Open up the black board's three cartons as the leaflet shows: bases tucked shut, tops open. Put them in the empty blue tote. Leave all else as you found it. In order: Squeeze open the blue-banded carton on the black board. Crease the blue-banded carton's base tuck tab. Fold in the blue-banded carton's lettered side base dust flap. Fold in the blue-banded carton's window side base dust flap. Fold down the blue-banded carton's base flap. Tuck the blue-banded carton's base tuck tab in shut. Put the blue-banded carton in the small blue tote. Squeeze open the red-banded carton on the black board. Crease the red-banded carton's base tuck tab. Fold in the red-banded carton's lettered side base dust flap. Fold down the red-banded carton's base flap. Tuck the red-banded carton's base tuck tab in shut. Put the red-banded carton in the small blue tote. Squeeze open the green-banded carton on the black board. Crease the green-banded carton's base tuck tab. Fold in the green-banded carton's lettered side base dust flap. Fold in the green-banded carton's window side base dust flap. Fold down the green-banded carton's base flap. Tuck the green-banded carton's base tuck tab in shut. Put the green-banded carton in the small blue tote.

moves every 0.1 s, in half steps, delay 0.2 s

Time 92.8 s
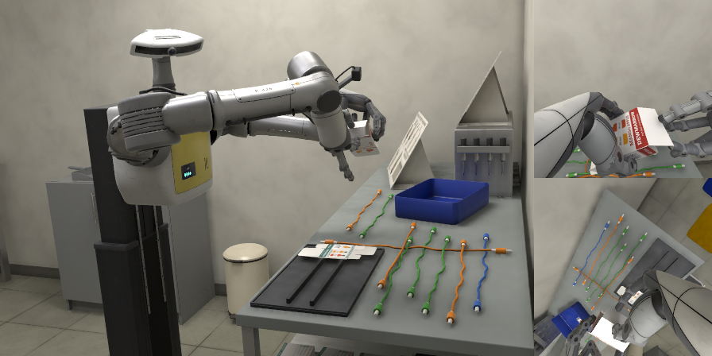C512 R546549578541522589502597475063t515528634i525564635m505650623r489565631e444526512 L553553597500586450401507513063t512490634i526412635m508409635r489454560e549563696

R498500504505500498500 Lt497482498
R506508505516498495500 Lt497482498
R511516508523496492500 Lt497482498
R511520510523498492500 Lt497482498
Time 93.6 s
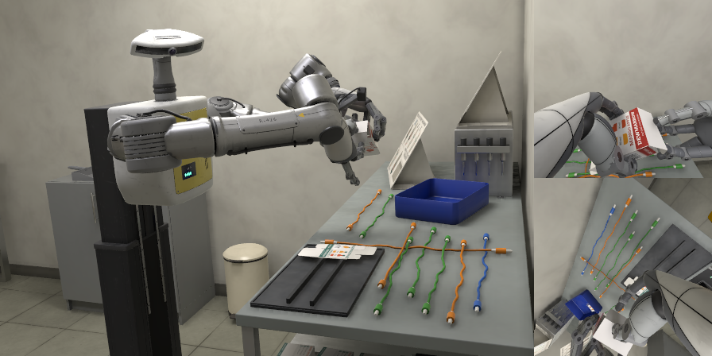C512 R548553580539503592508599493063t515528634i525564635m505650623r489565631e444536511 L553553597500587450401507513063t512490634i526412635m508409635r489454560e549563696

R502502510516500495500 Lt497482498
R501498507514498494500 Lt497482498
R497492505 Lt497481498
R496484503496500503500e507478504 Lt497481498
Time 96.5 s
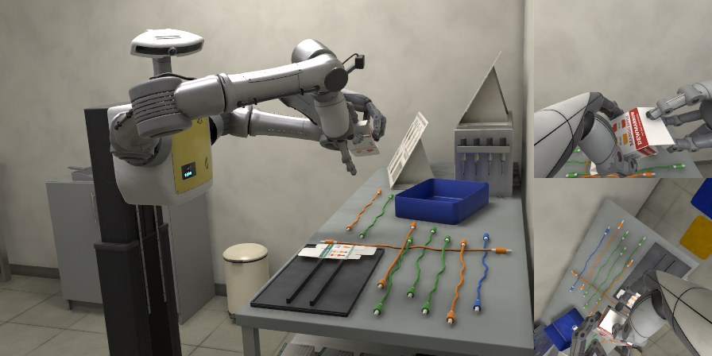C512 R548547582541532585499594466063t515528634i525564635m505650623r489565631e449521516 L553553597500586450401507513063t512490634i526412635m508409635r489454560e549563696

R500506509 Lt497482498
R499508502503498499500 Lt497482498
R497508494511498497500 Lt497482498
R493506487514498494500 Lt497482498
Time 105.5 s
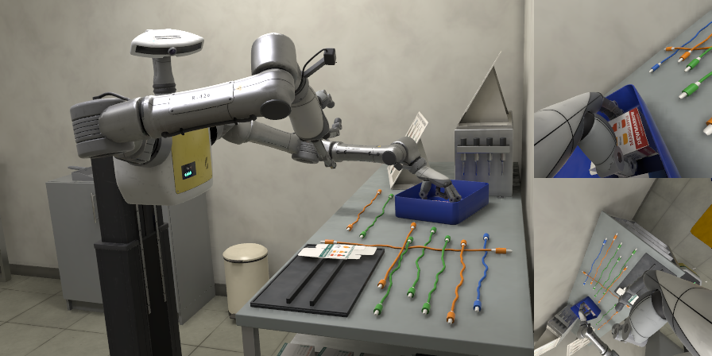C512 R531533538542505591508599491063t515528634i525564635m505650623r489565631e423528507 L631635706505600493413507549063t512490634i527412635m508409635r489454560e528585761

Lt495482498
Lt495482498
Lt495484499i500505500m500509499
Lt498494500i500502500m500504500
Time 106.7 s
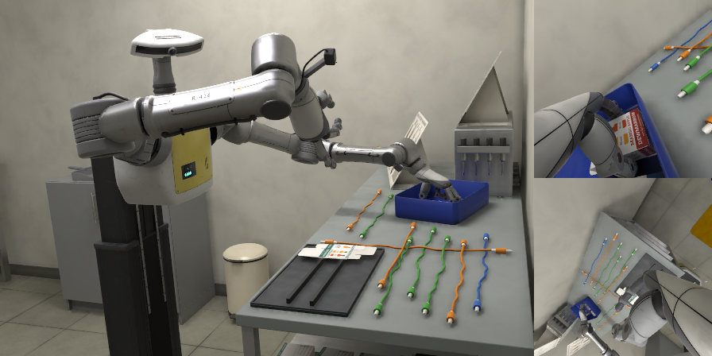C512 R531533538542505591508599491063t515528634i525564635m505650623r489565631e423528507 L631636706505600493413507549069t512493634i527409635m508406635r489454560e527585761

Lt500499500i499498500m499501500r500503507
L497494501r500501506
L497486501r500500505
L499474502r500500503
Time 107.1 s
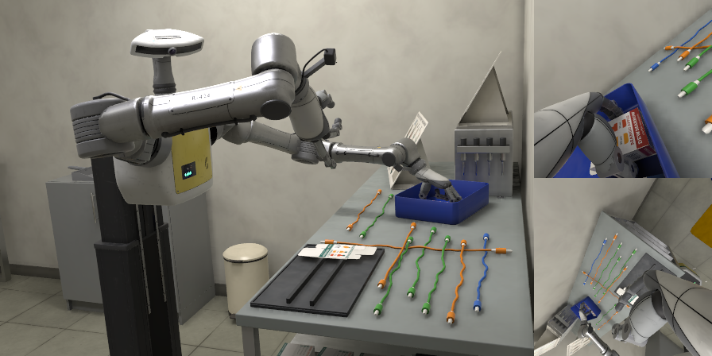C512 R531533538542505591508599491063t515528634i525564635m505650623r489565631e423528507 L631636706505600493413507549074t511494634i526405635m507404635r489456566e527585761

L497464501r500500502
L497454501r500500501
L499446502r500500501
L497436501
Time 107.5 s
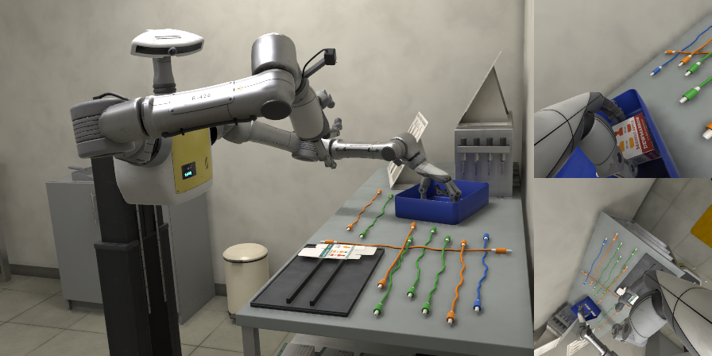C512 R531533538542505591508599491063t515528634i525564635m505650623r489565631e423528507 L631630706505600493413507549074t511494634i526405635m507404635r489456570e528583762

L497426501
L499418502e514458503
L498418499e515456501
L497434501
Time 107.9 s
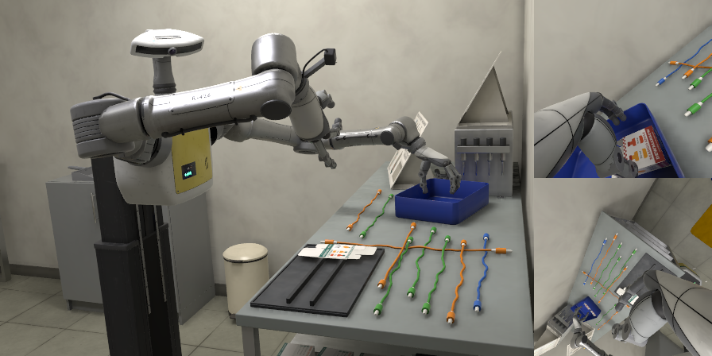C512 R531533538542505591508599491063t515528634i525564635m505650623r489565631e423528507 L631615706505600493413508549074t511494634i526405635m507404635r489456571e529577764

L497458501
L499478502
L499492502
hold
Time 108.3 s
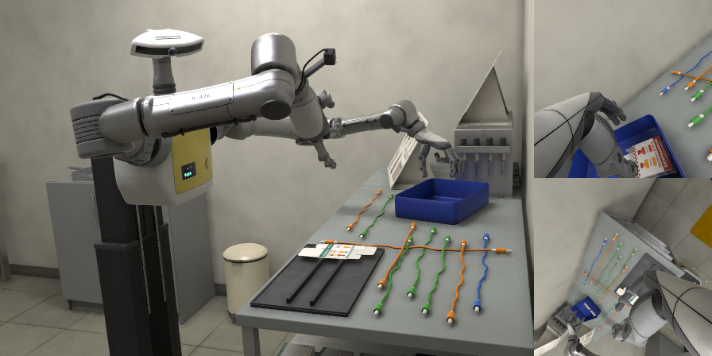C512 R531533537542505591508599491063t515528634i525564635m505650623r489565631e423528507 L631603706505600493413508549074t511494634i526405635m507404635r489456571e531570765

hold
L486498493500504500500t500502500i500497500m500498500
L474496482500508500500t499506500i500494500m500494500
L455496465500516500500t499509500i500491500m500491500
L437496451502526501500t498510500i500491500m500489500
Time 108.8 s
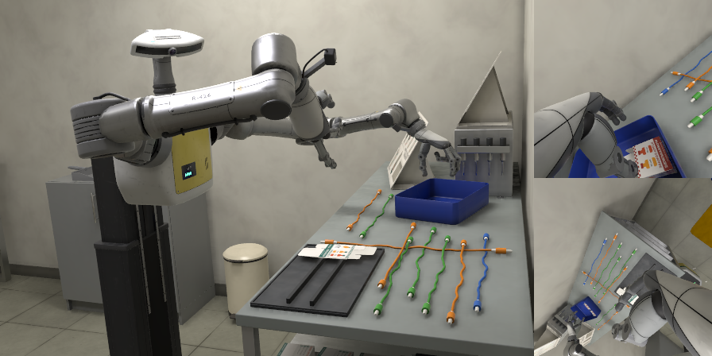C512 R531533538542505591508599491063t515528634i525564635m505650623r489565631e423528507 L630603706505600493414507550074t511494634i526404635m507404635r489456571e531569765

L424494442503532499500t498510499i500490500m500489500
L416494436503534499500t499507499i500495500
L413494434502534501500i500496499
L415494433502534501500
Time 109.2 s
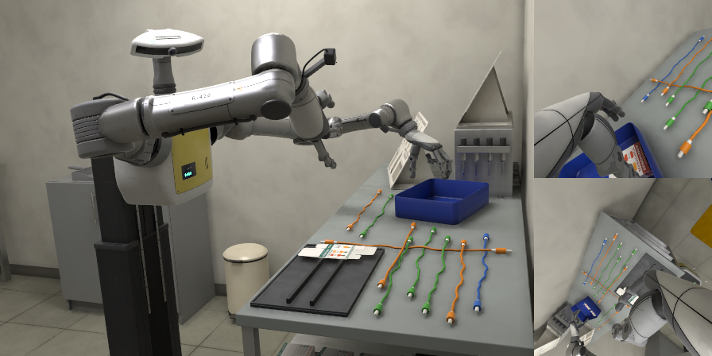C512 R531533538542505591508599491063t515528634i525564635m505650623r489565631e423528507 L618602696504600494424507564099t509506634i526391636m507391635r489456571e528570768

L414494432503536504500
L414494432503536504500
L414494432502536501500
L414494432502536501500
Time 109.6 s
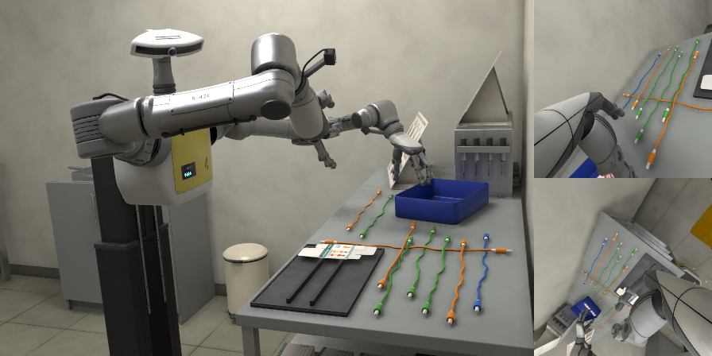C512 R531533538542505591508599491063t515528634i525564635m505650623r489565631e423528507 L600602681503600496442505582104t509510633i526392636m507388635r489456571e528570769

L415492435502536501500
L414494432501536503500
L414494432501534503500
L414494432502534501500
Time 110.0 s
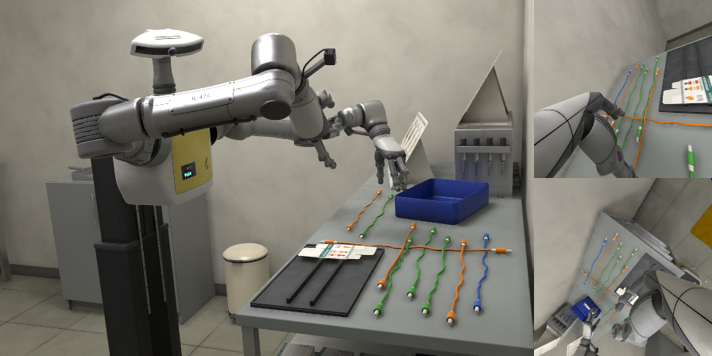C512 R531533537542505591508599491063t515528634i525564635m505650623r489565631e423528507 L582601666502600497466503594104t509510633i526392636m507388635r489456571e530571765

L415496433502536501500
L417502434502536501500
L424516435502532501500
L432532437502530501500
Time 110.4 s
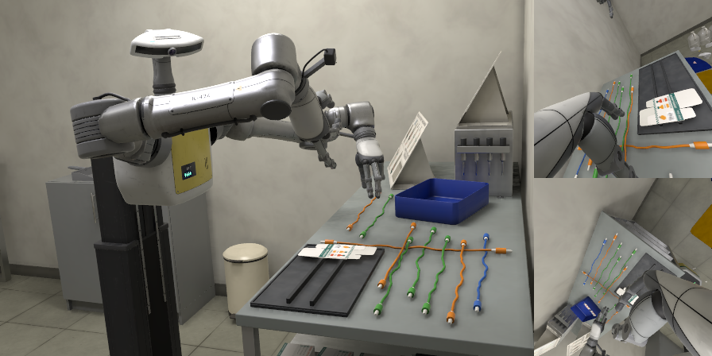C512 R531533537542505591508599491063t515528634i525564635m505650623r489565631e423528507 L563600651501600499492502600104t509510633i526392636m507388635r489456571e535573757

L439550441502530501500
L446562444502528501500
L453564448502524501500
L458558455500522500500
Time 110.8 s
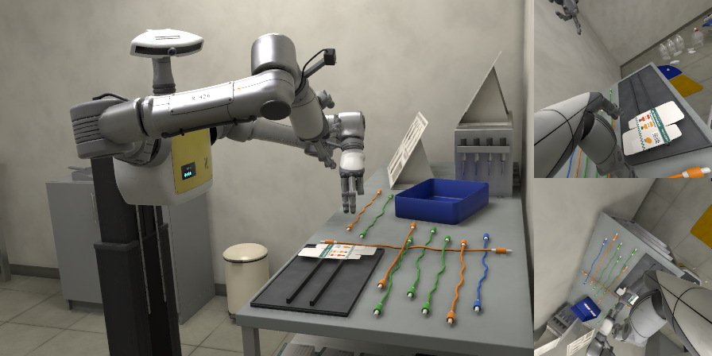C512 R531533537542505591508599491063t515528634i525564635m505650623r489565631e423528507 L548607637501600501515499599104t509510633i526392636m507388635r489456571e539579744

L468542467500516500500
L479526480500510500500
L490512493
hold
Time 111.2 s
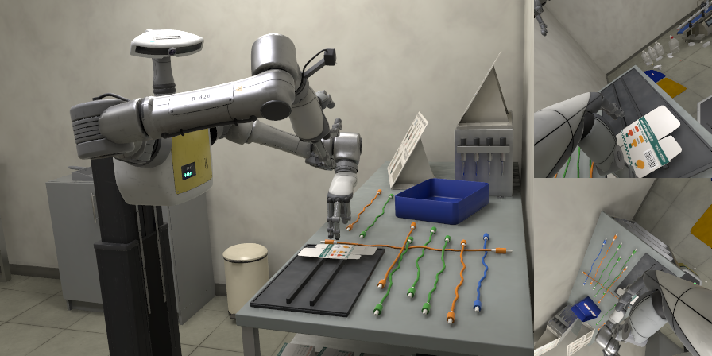C512 R531533537542505591508599491063t515528634i525564635m505650623r489565631e423528507 L540620626501600502531498595104t509510633i526392636m507388635r489456571e539587734

hold
hold
hold
hold
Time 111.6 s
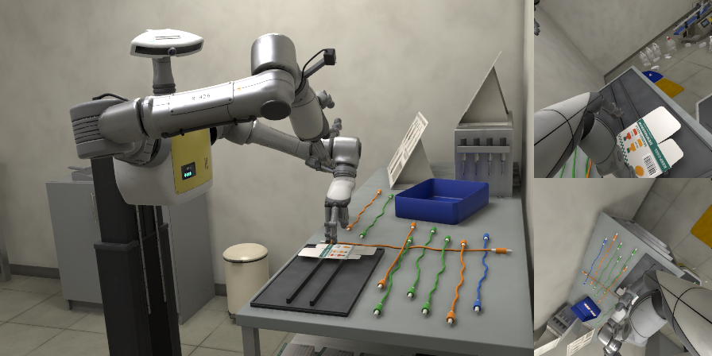C512 R531533537542505591508599491063t515528634i525564635m505650623r489565631e423528507 L539621625501600502533498594104t509510633i526392636m507388635r489456571e539588732

hold
L500498504
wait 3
Lt499505498i499496499m499494499
hold
hold
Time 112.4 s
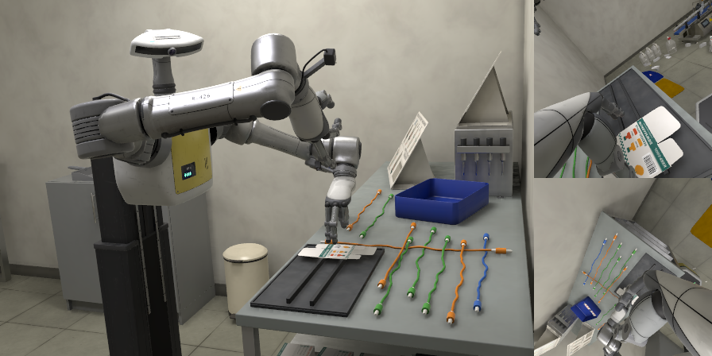C512 R531533537542505591508599491063t515528634i525564635m505650623r489565631e423528507 L539621625501600502533498594104t509510633i526392636m507388635r489456571e539588733

Lt500501500i500496499m500497500
Lt500499501i500496499
Lt500499501
Lt500501500i501496498
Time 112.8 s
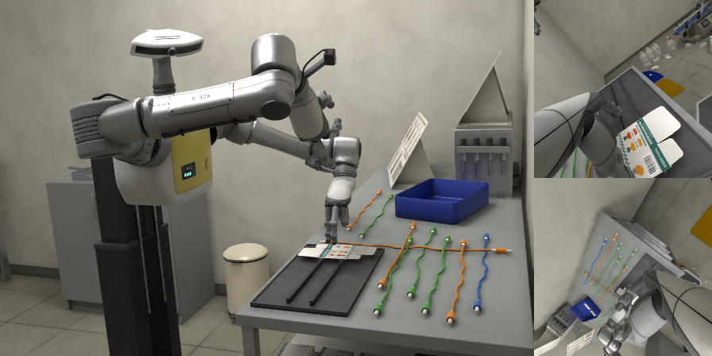C512 R531533537542505591508599491063t515528634i525564635m505650623r489565631e423528507 L539621625501600502533498594104t508515631i525388635m506381634r489456571e539588732

Li501494497
Li501496498
Li500501500
Lt500499500
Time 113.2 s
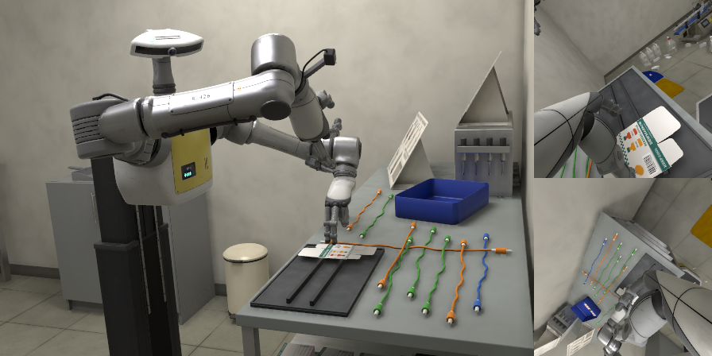C512 R531533537542505591508599491063t515528634i525564635m505650623r489565631e423528507 L539621625501600502533498594104t508516631i525383633m506380634r489456571e539588732

Li499503501
L499500502i500503501
L499506502
L498514504i500502501
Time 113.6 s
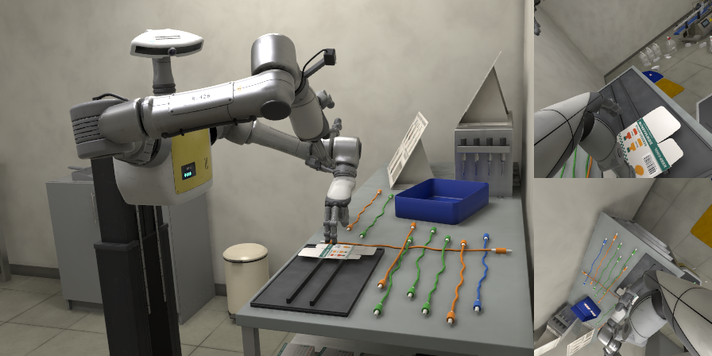C512 R531533537542505591508599491063t515528634i525564635m505650623r489565631e423528507 L539621625501600502533498594104t508515631i525384633m506380634r489456571e539588732

L498528504
L498540504498502499500
L497544505i500499500
L497540505
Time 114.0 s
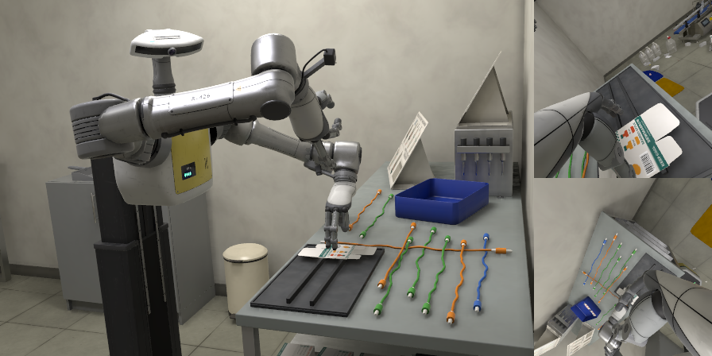C512 R531533537542505591508599491063t515528634i525564635m505650623r489565631e423528507 L539626625500600502533498594104t508515631i525386634m506380634r489456571e538589733

L498532504i500498499
L498520504i500497499
L496508503i500498499
hold
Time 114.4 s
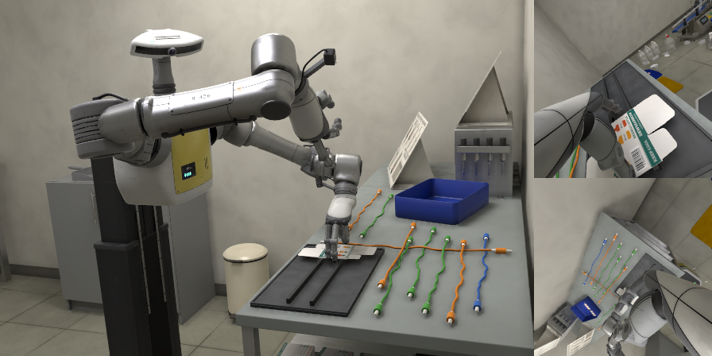C512 R531533537542505591508599491063t515528634i525564635m505650623r489565631e423528507 L539634626501600501534498594104t508515631i525384633m506380634r489456571e536594733

Li500499500
Li500501500
Lt501494503i500511503m500509501
Lt501490503i500514503m501513501
L501500503499500502500t502488502i500514502m501514501
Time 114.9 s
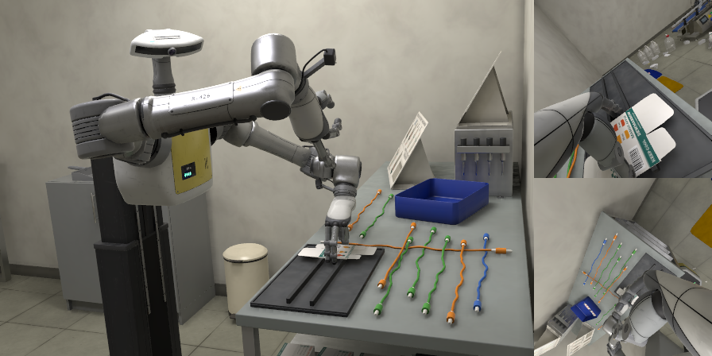C512 R531533537542505591508599491063t515528634i525564635m505650623r489565631e423528507 L538635626501600501534498594104t508515631i525384633m506380634r489456571e535595734

Lt500499501i500502501m500511500
Lt500495502i500503501m499500500
R500498504 Lt500487504i500506501m500501500r500500498
Lt501479505i499510502m500503501r500500497
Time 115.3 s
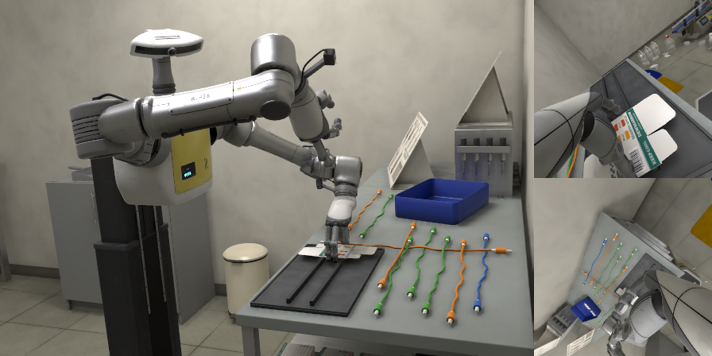C512 R531533537542505591508599491063t515528634i525564635m505650623r489565631e423528507 L538635626500600501534499594103t509512632i526392635m507394635r489456571e535595734

Lt500478505i499510502m500506501r500500497
Lt500479505i499512502m500506500r500500497
L498498504495500502500t500482504i499514502m500507500r500500497
L501494507488500505500t500482504r500500497
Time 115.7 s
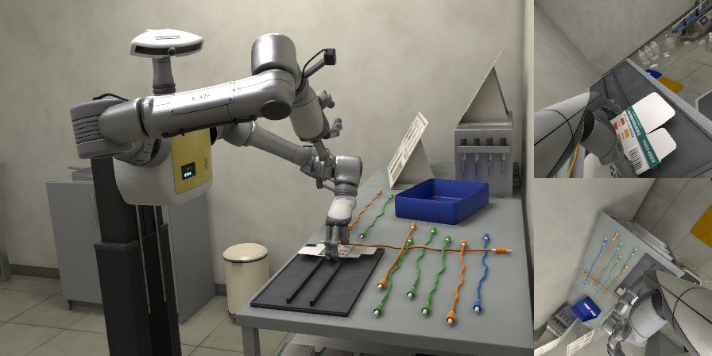C512 R531533537542505591508599491063t515528634i525564635m505650623r489565631e423528507 L539635626500600501534498594100t509508633i526391635m507393636r489456568e535594734

L502492510484500505500t500481503m500504500r500499497
L502492510483500507500t500482503m500502500r500499497
L499492511480500508500t499484502i499511501m500504500r500499497
L502490510478500507500t499489500i500507500m500505500r500499497
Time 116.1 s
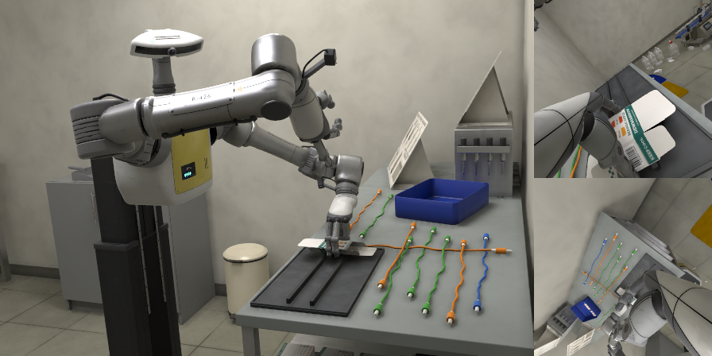C512 R531533537542505591508599491063t515528634i525564635m505650623r489565631e423528507 L539633626498600493533508594088t510502635i526397636m507399636r489456564e534595737

L502490513478500507500t499493499i500504500m500505500r500499498
L504488514477500508500t498517497i501495499m500501500r500502510
L503490515477500508500t497514498i500497499m500501500r500502510
R498498504 L503494515479500509500t498502499i500502499m500505499r500501506
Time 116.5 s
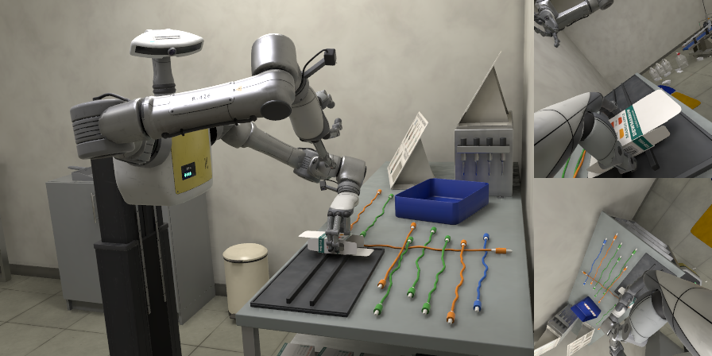C512 R531533537542505591508599491063t515528634i525564635m505650623r489565631e423528507 L539631628492597477533524591067t512488636i525406636m507404636r489455561e530598744

L503496515480500508500t500486500i500508500m500509499r500499497
L504496514483500507500t499505499i500499500m500498500r500500501
L502496513486500504500t498505499i500501500m500501500
L502498510489500503500t499497500i500501500r500500501
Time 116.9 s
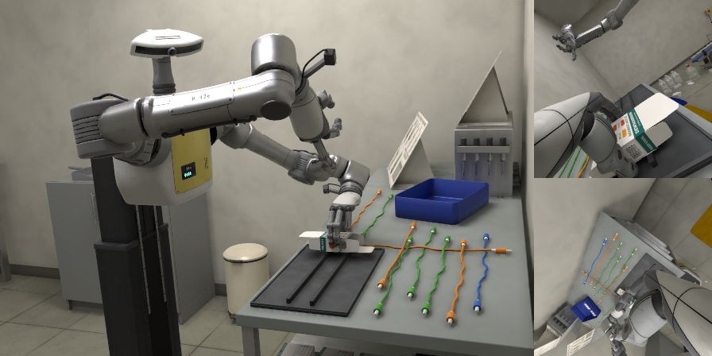C512 R531533537542505591508599491063t515528634i525564635m505650623r489565631e423528507 L540630630487592463531540586068t511493635i525409636m507409635r489456568e525601750

L501500507t500484500i500506500m500506499r500500497
L499500506t500484500i500509500m500510499
Lt499488500i499510500m500510499r500500497
Lt499491499i499509499r500500497
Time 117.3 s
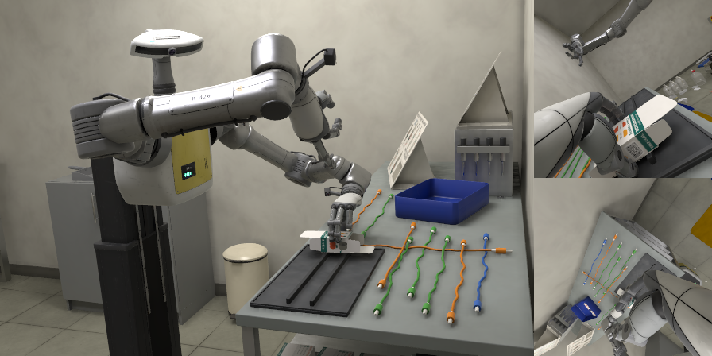C512 R531533537542505591508599491063t515528634i525564635m505650623r489565631e423528507 L540630631485589457530546584069t511494635i526408636m507409635r489456568e522603752

Lt499494500i500505500m500505500r500499497
L499500502t499496500i500502500m500503500r500499497
Lt499497500i500499500m500501500r500499497
Lt499499500m500501500r500499499
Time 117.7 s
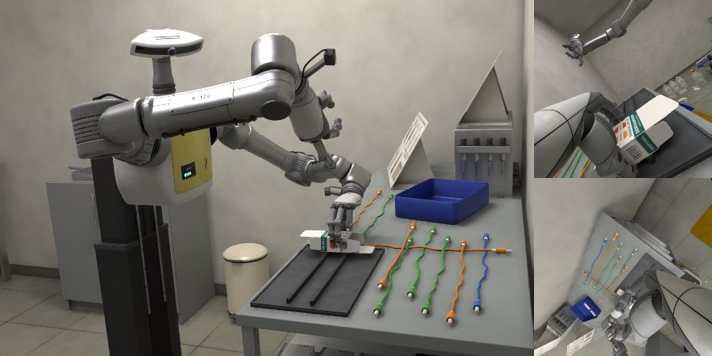C512 R531533537542505591508599491063t515528634i525564635m505650623r489565631e423528507 L540630631485589457530546584069t511496634i526412636m507412635r489456564e522602752

Lt500499500m500501500
L500498500503500499500t500499500i500501500m500501500r500500501
L497498496511500497500t500500501m500499500r500501501
L495500493520500492500t500501500i500499500
L495502493528500490500
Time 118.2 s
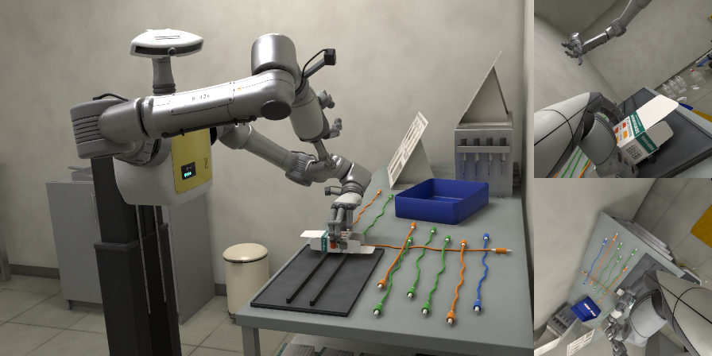C512 R531533537542505591508599491063t515528634i525564635m505650623r489565631e423528507 L541630631485590459530544585071t511498634i526410635m507411635r489455563e522602752

L495502493533500488500t500501500i500498500m500498500r500500501
L495502493534500486500t500502500i500494500m500494500r500500504
L495504493534500486500i500493500m500492500r500501505
L497502496526500489500t500500499r500501505
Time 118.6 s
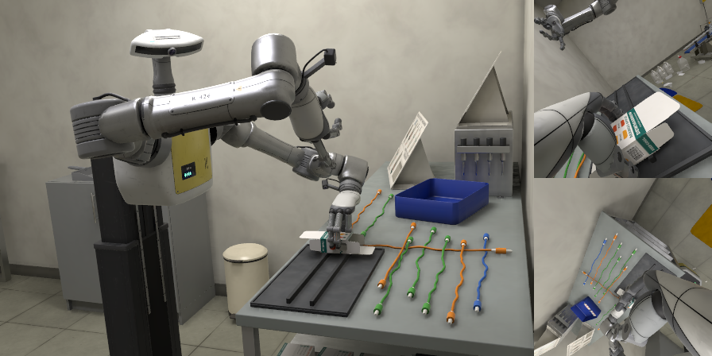C512 R531533537542505591508599491063t515528634i525564635m505650623r489565631e423528507 L540631630492598480533522592074t510499634i526409636m507409635r489456564e529597747

Lt500499500r500500504
L498498504t500498500i500499500
L498500504500500500500t500498500r500500501
Lt500499500m500501500
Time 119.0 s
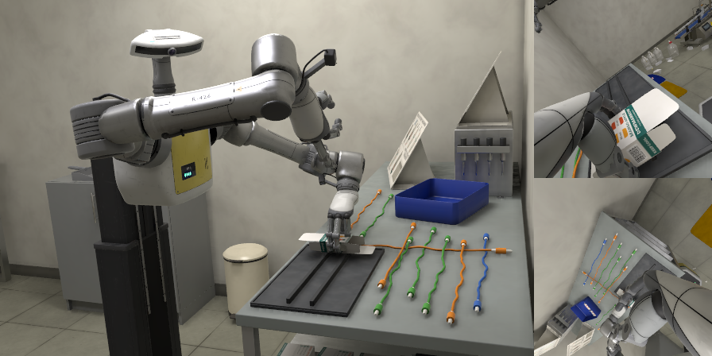C512 R531533537542505591508599491063t515528634i525564635m505650623r489565631e423528507 L540632630498600495533506594081t510499634i526403636m507402635r489457570e534593740

L499498502t500493500i500504500m500504500r500500499
Lt500486500i500508500m499508499r500500497
Lt500483500i499510500m499509499r500500497
Lt499488500r500500497
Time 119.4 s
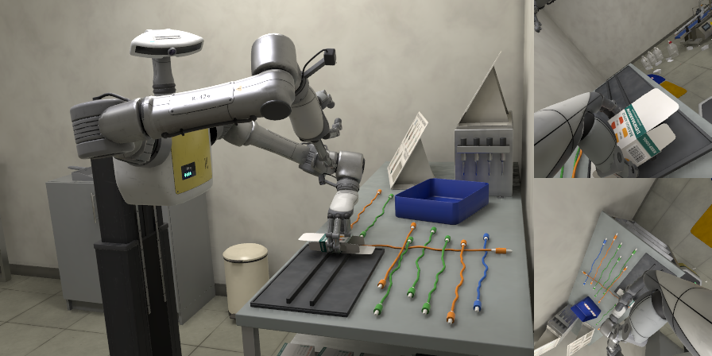C512 R531533537542505591508599491063t515528634i525564635m505650623r489565631e423528507 L540632630498600495533505594075t511495634i526404635m507404635r489456570e534593740

Lt500486498i499511499m500511499r500500497
Lt499486498r500500497
L499494502t499484498m500511499r500499497
L499484502t499482499i500509500m500509499r500499497
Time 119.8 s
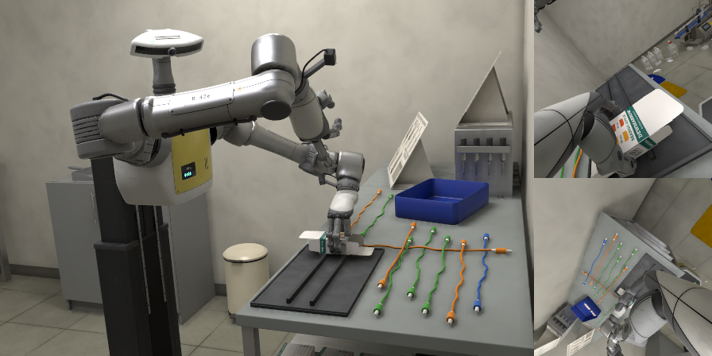C512 R531533537542505591508599491063t515528634i525564635m505650623r489565631e423528507 L540632630498600495533505594063t512489634i525410635m506410635r489456566e534593740

L499468502t499482499r500499497
L499450502500498500500t499482499r500499497
L500438500499494502500t499482498
L503432495496488503500t499482498r500499498
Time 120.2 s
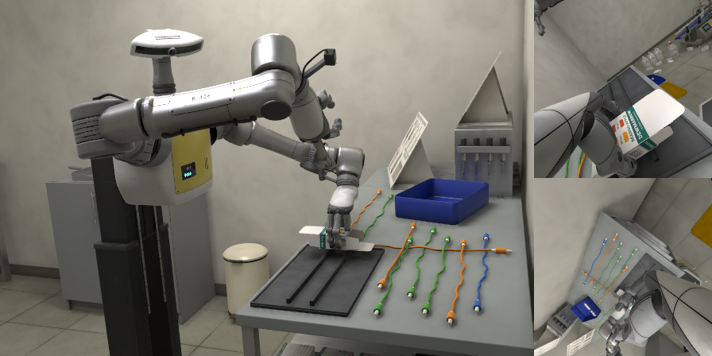C512 R531533537542505591508599491063t515528634i525564635m505650623r489565631e423528507 L540627630498600495533505594063t512490634i526411636m507411635r489455562e535591740

L504432488495482506500t499482498r500499499
L506440485494476508500t498482498
L510444481493470510500t498482498
L510446481491466509500t498482498
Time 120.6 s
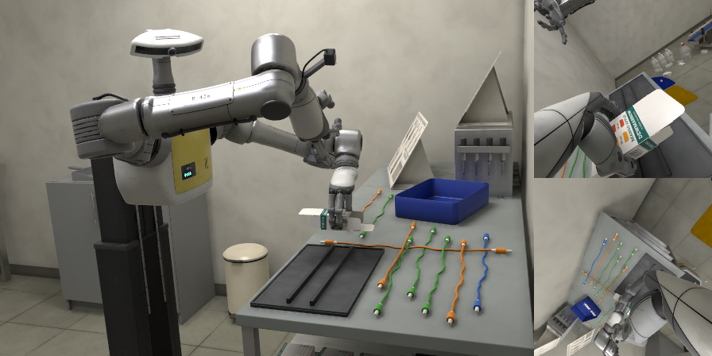C512 R531533537542505591508599491063t515528634i525564635m505650623r489565631e423528507 L541613627496600492522509597063t512490634i526411636m507411635r489454560e538586740

L510448481491464509500t498482498
L508450480490464511500t498482498
L508450480490466511500t498482498
L508450480491466509500t498482498
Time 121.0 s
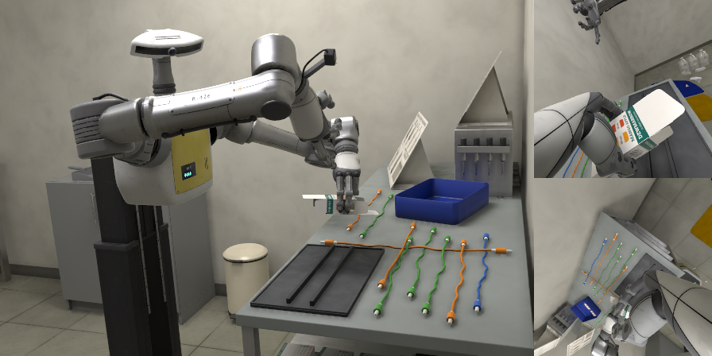C512 R531533537542505591508599491063t515528634i525564635m505650623r489565631e423528507 L543601622491598484496515599063t512490634i526411636m507411635r489454560e539585738

L509450478491466509500t497482498
L509448478491466509500t497482498
R499498506 L508448480491464509500t497482498
R502498513 L507450479491464509500t497482498
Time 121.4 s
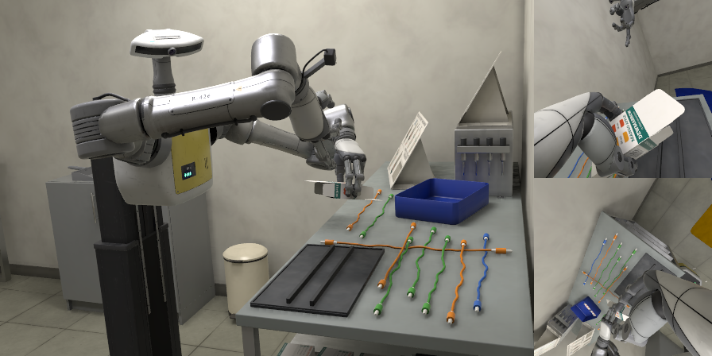C512 R531533537542505591508599491063t515528634i525564635m505650623r489565631e423528507 L546590616489596475469521593063t512490634i526411636m507411635r489454560e540586733

R506498523 L508450480491466509500t497482498
R510496537 L508448480491466509500t497482498
R515496549 L508450480491464509500t497482498
R520498556 L508450480491464509500t496482498
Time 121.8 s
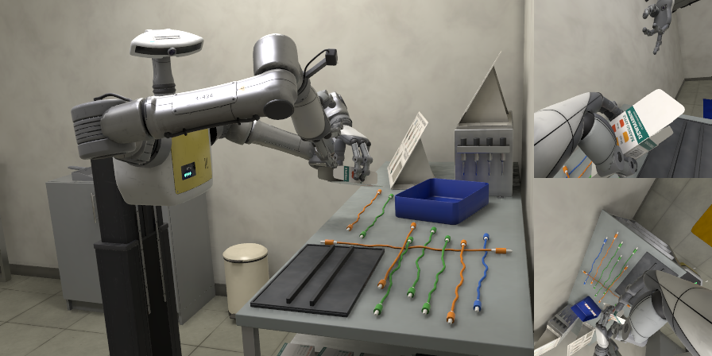C512 R532533540542505591508599491063t515528634i525564635m505650623r489565631e424528507 L548579611490593466444523580063t512490634i526411636m507411635r489454560e542585726

R523498564 L508450480493466510500t496482498
R523496564 L507448479493466510500t496482498
R523498564e529496506 L507448479492466507500t496482498m500509499
R521498563 L507450479492466507500t496482498
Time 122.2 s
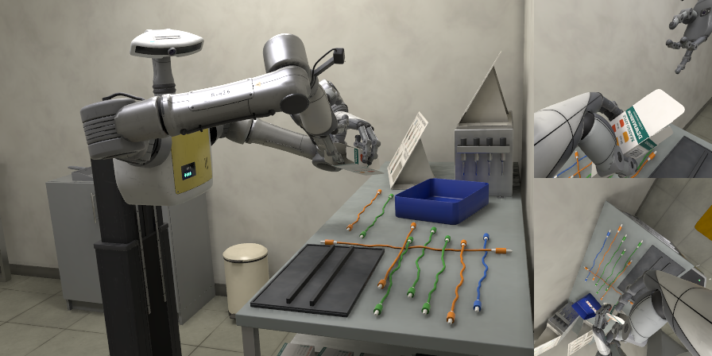C512 R537533553542505591508599491063t515528634i525564635m505650623r489565631e428528508 L550568606493590458423522560063t512490634i526411636m507411635r489454560e544583715

R518496559 L506454480494468508500t496482498
R518498552502502501500 L504458484494470508500t496482498
R513498541 L502466488495476506500t496482498
R507498526 L500478491496486503500t495482498
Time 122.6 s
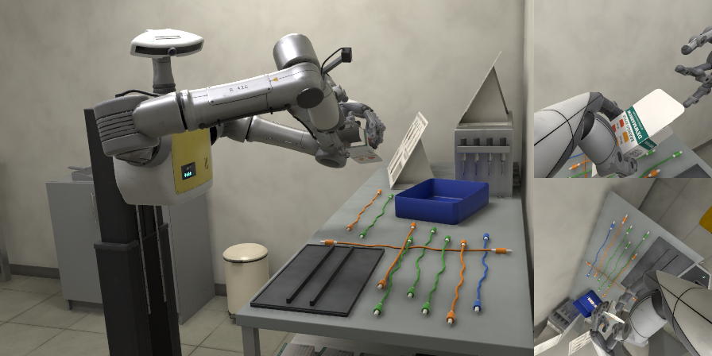C512 R542533565542505591508599491063t515528634i525564635m505650623r489565631e434527509 L553558600499587451409520538063t512490634i526411636m507411635r489454560e546577703

R503498515 L499486497497492501500t495482498
R500498509 Lt495482498
Lt495482498
Lt495482498
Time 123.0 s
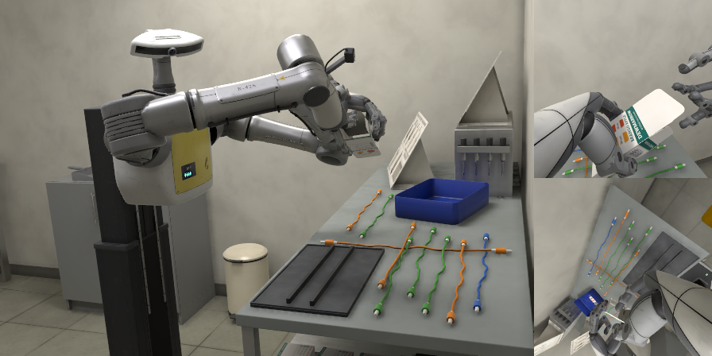C512 R544533570543504590508599492063t515528634i525564635m505650623r489565631e437527510 L553554598502586449406518528063t512490634i526411636m507411635r489454560e546574696

R498498504 Lt495482498
Lt495482498
Lt495482498
R499498506 Lt494482498i500508499
Lt494482498
Lt494482497
Lt494482498
